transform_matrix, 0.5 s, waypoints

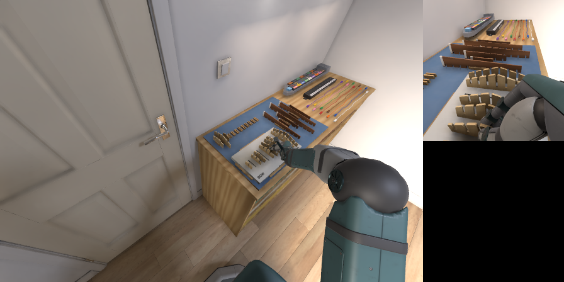R 584 462 887, 0 67 -74, 99 -10 -9, 3, tips 15 36 125, 21 52 126, 5 56 125. Base. Head 52 49. Camera -11 234 1562, 41 52 -75, 78 -62 0
matrix: 0.132 0.991 0.002 0.584 0.738 -0.100 0.667 0.462 0.662 -0.087 -0.745 0.887; gripper: 0.003; thumb: 0.015 0.036 0.125; index: 0.021 0.052 0.126; middle: 0.005 0.056 0.125
base: 0.000 0.000 0.000
head: 0.900 0.849

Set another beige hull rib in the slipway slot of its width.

matrix: 0.127 0.992 -0.011 0.574 0.739 -0.087 0.668 0.467 0.661 -0.093 -0.744 0.920; gripper: 0.013; thumb: 0.015 0.032 0.124; index: 0.020 0.061 0.126; middle: 0.005 0.061 0.126
